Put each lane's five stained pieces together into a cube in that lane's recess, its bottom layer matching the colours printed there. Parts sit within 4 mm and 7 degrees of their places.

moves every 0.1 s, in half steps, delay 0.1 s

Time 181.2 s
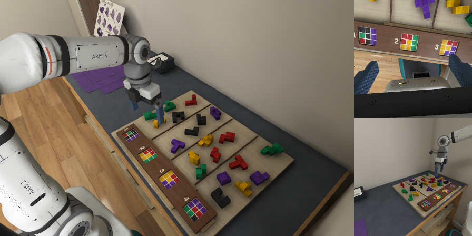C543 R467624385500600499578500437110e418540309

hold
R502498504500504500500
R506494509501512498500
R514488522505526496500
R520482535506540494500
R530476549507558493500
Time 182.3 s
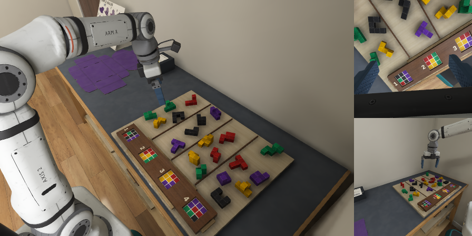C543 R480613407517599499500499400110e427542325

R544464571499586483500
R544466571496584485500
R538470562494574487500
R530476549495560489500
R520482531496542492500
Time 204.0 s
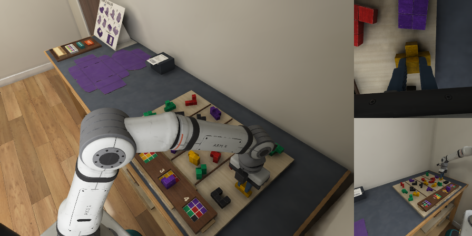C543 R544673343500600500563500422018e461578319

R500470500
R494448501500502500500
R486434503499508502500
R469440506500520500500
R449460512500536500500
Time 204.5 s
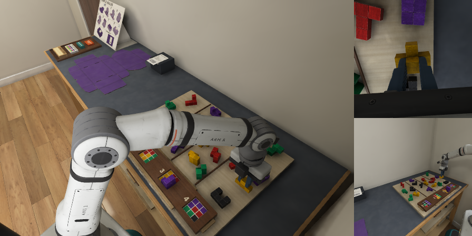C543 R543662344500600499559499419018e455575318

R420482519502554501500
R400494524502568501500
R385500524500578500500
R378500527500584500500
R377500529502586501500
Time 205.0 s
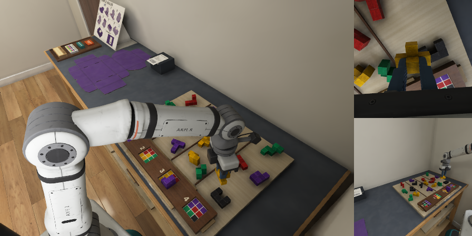C543 R519658349501600499506499400018e434568314

R378500527502586501500
R381500526502582501500
R387500525500578500500
R403500522500568500500
R424500517502554501500
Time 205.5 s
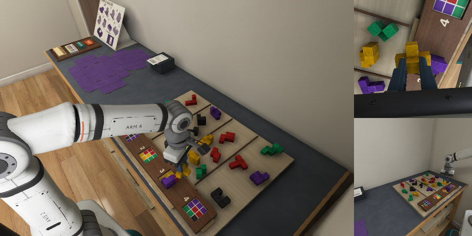C543 R488658356502600498438500422018e414567305

R449500512502536501500
R468498508501522503500
R487498506
R496500502500504500500
hold
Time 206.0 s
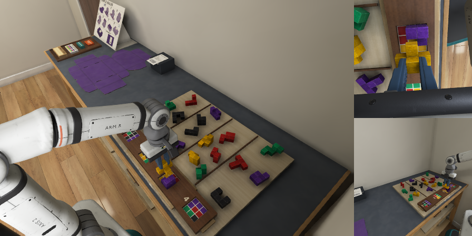C543 R478658359501600499421500439018e411567301

hold
R503508499
R503518499499498502500
R503528499
R502532501
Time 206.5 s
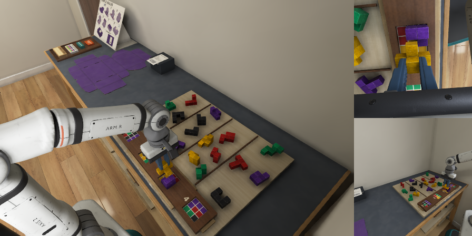C543 R478660359500600498421499439018e413567303

R500530500
R499524497
R499520497
R498516499
R499514502
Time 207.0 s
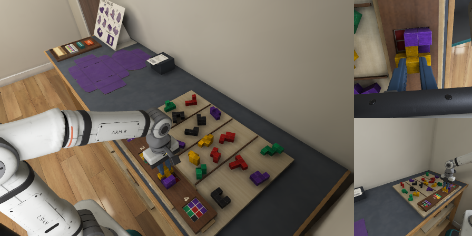C543 R478667358500600498421499439018e415567304

R499512502
R500508500
hold
hold
R500502500500500500510
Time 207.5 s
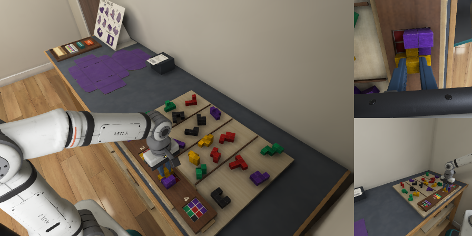C543 R478669358500600498421499439018e415566305

R500502500500500500507
hold
hold
R500490500
R500478500
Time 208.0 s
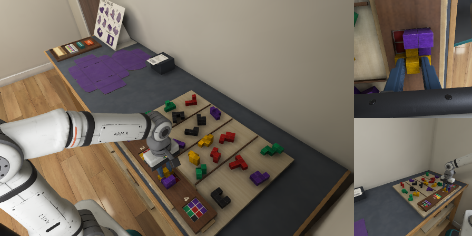C543 R478669358500600498421499439025e415567305

R502470501
R507470500499498504500
R523478501497490512503
R547488505493478522500
R575494510496464535500
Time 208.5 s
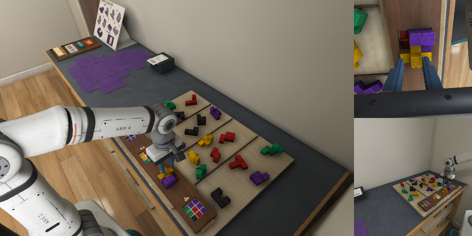C543 R483663359492600496426491433028e420567309

R603494511501450549500
R622492512514438555500
R628492514527432557500
R616492510536436551500
R600496509538446540500
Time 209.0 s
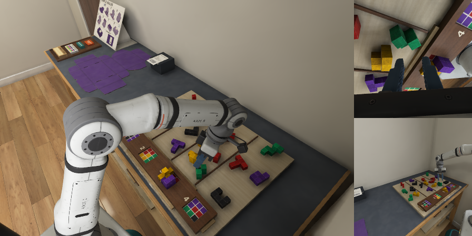C543 R513661362451587495479482404028e461579327

R572496507533460527500
R547496505522472517500
R522496503513484509500
R509500501
hold
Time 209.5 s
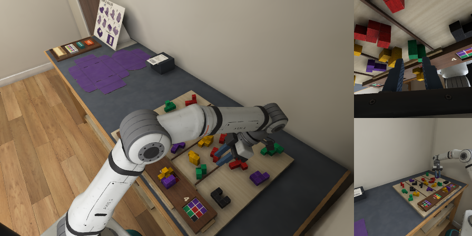C543 R524661363439579498502499400028e476589330

hold
hold
R487514501
R473532501
R464542500
R464544500
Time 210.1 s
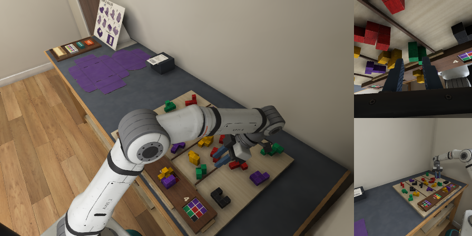C543 R521665363439579498502499400028e474588330

R468540500
R474534499
R479526498
R487518498
R493508500
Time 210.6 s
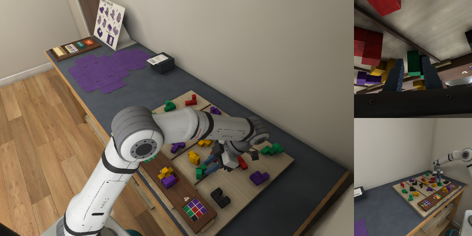C543 R513674363439579498502499400028e472586330

hold
hold
R500500500500500500483
hold
hold
hold
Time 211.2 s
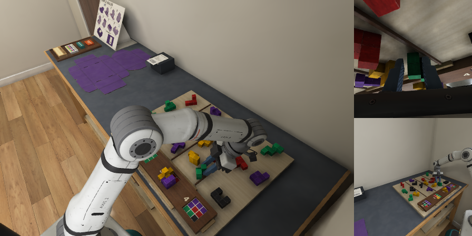C543 R513675363439579498502499400019e472586330

hold
hold
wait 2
R500484500
R500466500
R498440499
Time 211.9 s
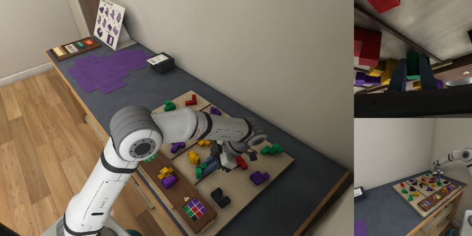C543 R513672363439579498502499400018e471585330

R498422499501502498500
R494424498501506491500
R486442496499510483500
R474466495498520467500
R464484493495528453500
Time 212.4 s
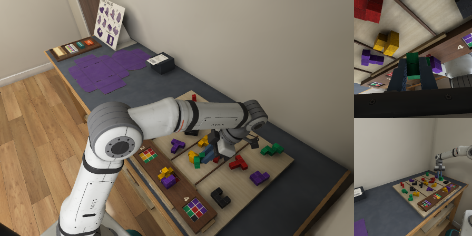C543 R510656362450587502494499400018e457577324

R452492489491536438500
R446494488485542430500
R444492487480544426500
R446492488475544430500
R451494491471540439500
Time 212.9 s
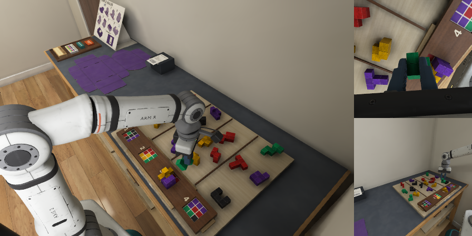C543 R497654359510599494458499409018e420567309

R453494490467538444500
R455496489462540446500
R455494489459542446500
R458492491459538453500
R464494493463534461500
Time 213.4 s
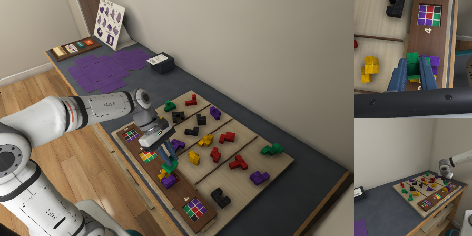C543 R484652357545576453429499429018e418567309

R473500494472526474500
R483508496480516484500
R492514497
R497520498497502498500
R498514499
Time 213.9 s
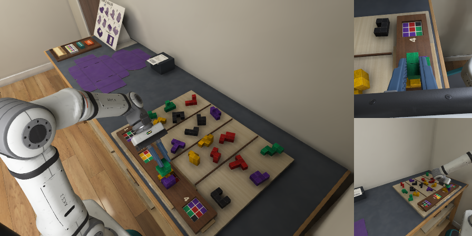C543 R480655356548561437421499439018e422568320

R500506500
hold
hold
R500506500
R500512500
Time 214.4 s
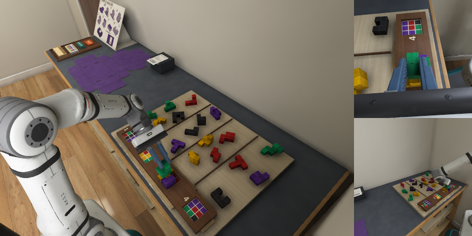C543 R480656356548561437421499439018e423568321

R500514500
R500512500
hold
R500502500502502501500
hold
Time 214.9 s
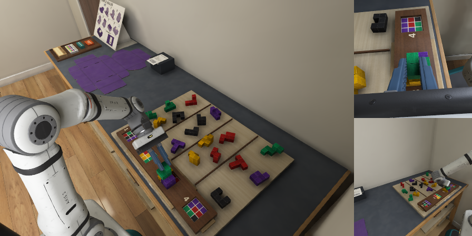C543 R480658356548561437420499439018e423568322

R500500500500500500500
R500502500
R500508500
R500516500
R500520500
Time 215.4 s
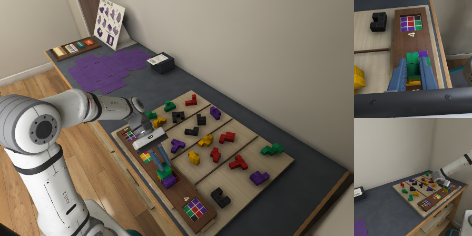C543 R480660356548561437420499439018e424568323

R500518500
hold
R500502500
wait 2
R500500500500500500510
R500500500500500500506
hold
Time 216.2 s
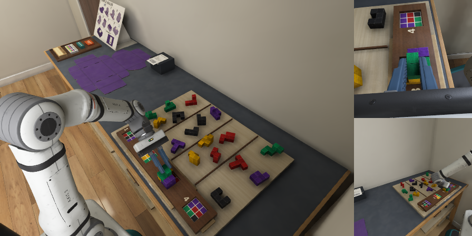C543 R480662356548561437420499439018e424568325

hold
hold
hold
R500492500
R500480500
R500472500502500501500
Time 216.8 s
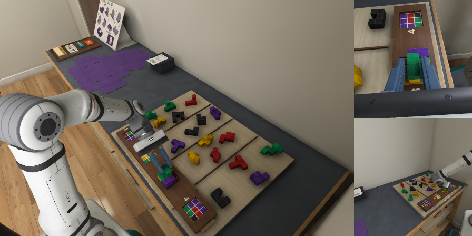C543 R480661356548561437420499439024e424568324

R502472501502500504500
R510478507504498512540
R520490513507496526540
R532500521514492543540
R544504532522482558534
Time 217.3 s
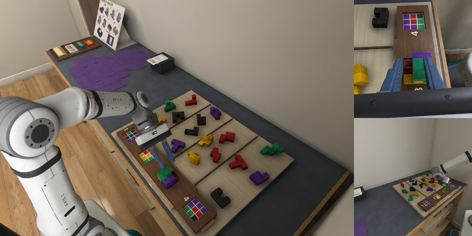C543 R484657359537573442423488437041e424568320

R554504538530468563500
R558504543538456562500
R561504546545446554500
R563504547549438542500
R563504547550432529500
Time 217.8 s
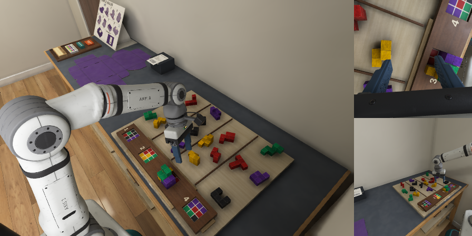C543 R499658370507598481464485408066e431568320

R561504546549430516500
R563504547550428505500
R563504547549428492500
R563504547547430481500
R561506546544434474500
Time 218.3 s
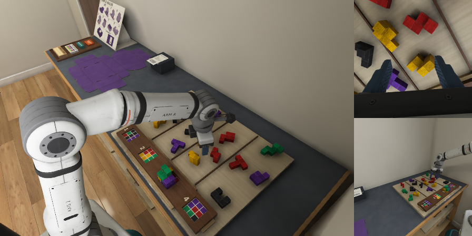C543 R516659382502596527527526407066e439570320

R561506546541436465500
R560504547534438456500
R560504547527442448500
R560506547523448443500
R556506542518456445500
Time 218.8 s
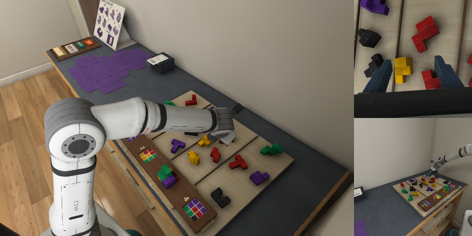C543 R532661394514580558580526445066e448573322

R545502537512464450500
R533502529505474460500
R521502519502482472500
R511502509500490486500
R504500505
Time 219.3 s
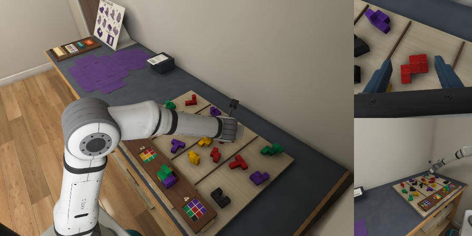C543 R541662400524571566594501465066e453575324

R499498502501500498500
hold
hold
hold
R499524502
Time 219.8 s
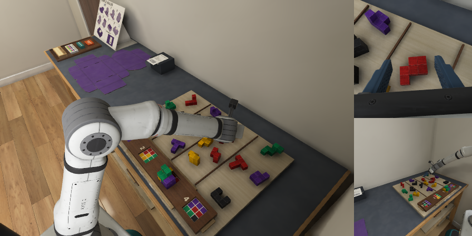C543 R541661400524571566594501465066e453575324

R499548502500498500500
R499560502
R498552499
R498540499
R500530500
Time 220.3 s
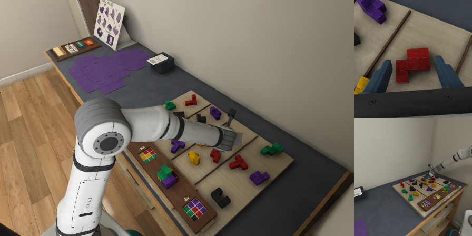C543 R540674400524571566594501466066e458578327

R500516500
hold
hold
R500500500500500500483
hold
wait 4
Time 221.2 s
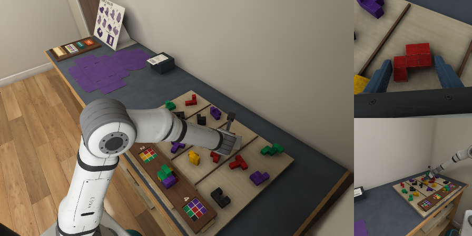C543 R540676400524571566594501466064e459578327

hold
hold
hold
hold
R500484500500500500490
R500466500
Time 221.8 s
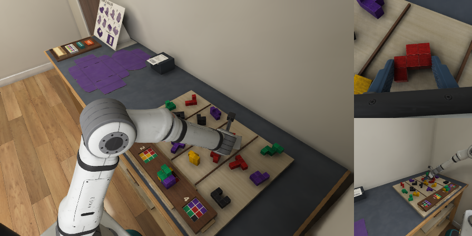C543 R540675400524571566594501466056e458578327

R500438500
R498418499
R493420496496502502500
R489436491491504503500
R480462484483506508500
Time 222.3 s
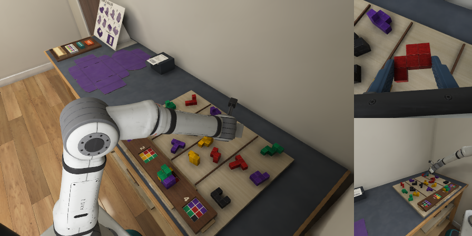C543 R539658400524573564594501465056e450574323

R466480475474508509500
R450490464463514516500
R436492452454518522500
R420490437440524532500
R405488422430528540500
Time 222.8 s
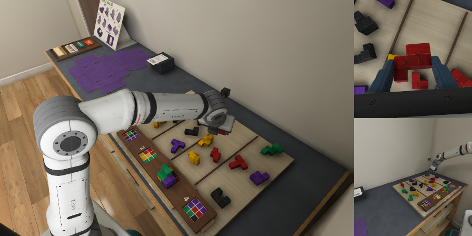C543 R525654389515594531588501452056e441570322

R400486416427530545500
R395484416428532550500
R394484417431532557500
R395486420434530559500
R408486429445526557500
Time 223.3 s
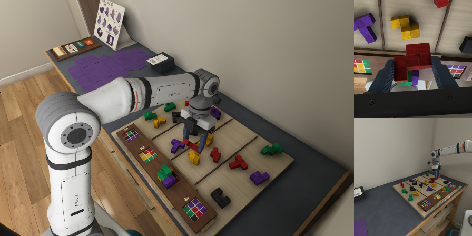C543 R498650368472592472571499429056e443572327

R424490442455522549500
R446496459471516536500
R463504476482510524500
R482514488
R493522496
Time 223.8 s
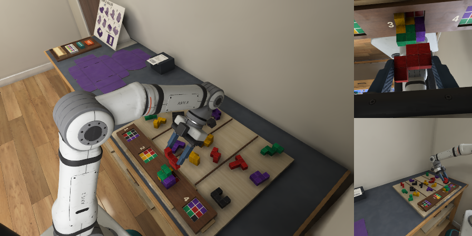C543 R486649358445571456561499421056e448574330

R500514500501500503500
R500504500
hold
hold
R499510502
R499522502501500498500
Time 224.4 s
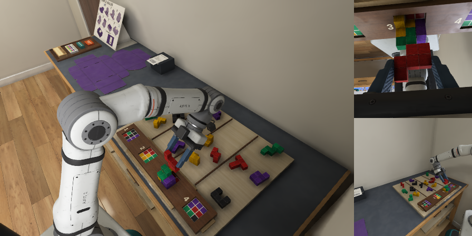C543 R486651358444571456561499421056e449575331

R500530500
R499534497
R501536498
R502536501
R502532501
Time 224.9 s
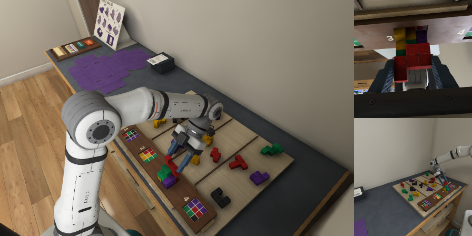C543 R485660358445571457561499421056e451576332

R497528501
R497522498
R498518499
R500516500
R500514500
